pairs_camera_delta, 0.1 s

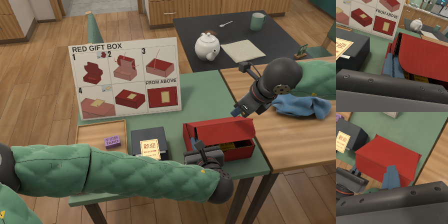R 210 1 790, -31 42 86, 68 -54 50, 0. L 89 97 838, -17 -45 87, 98 -18 10, 2. Base. Camera 1566, -2 -71 -71

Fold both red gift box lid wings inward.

R: position x=-25 y=-2 z=+22 rotation rx=-3.1 ry=-3.4 rz=-7.8 | L: position x=+0 y=+1 z=+1 rotation rx=-0.3 ry=+0.2 rz=+0.0 grip=-2 | base forward=+0 left=+0 turn_left=+0.0
